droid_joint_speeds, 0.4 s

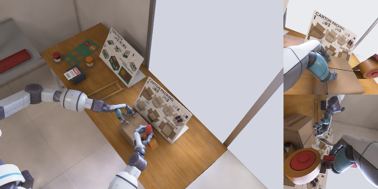R joints 76 60 -45 90 117 -28 -118, 907 -355 254, 93 6 -37, -1 99 14, 17, tips 24 38 153, 29 74 154, 6 76 154. L joints 88 22 -73 78 36 -23 98, 914 -154 125, 13 -86 -49, -99 -13 -4, 28, tips 25 -25 153, 22 -93 154, 9 -54 91. Torso joints 434. Base. Camera 369 -836 1828, 37 39 -84, 78 -63 5

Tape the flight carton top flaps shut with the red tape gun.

[-0.33, -0.18, 0.42, -0.11, 0.59, -0.03, -0.30, 0.98, 0.000, 0.000, 0.000, 0.000, 0.003, 0.000, -0.001, -0.002, -0.002, 0.00, 0.00, 0.00, 0.00, 0.00, 0.00, 0.00, 0.73, 0.000, 0.000, 0.000, 0.000, 0.000, 0.000, 0.000, 0.000, 0.000, 0.000, 0.000, 0.000, 0.000]
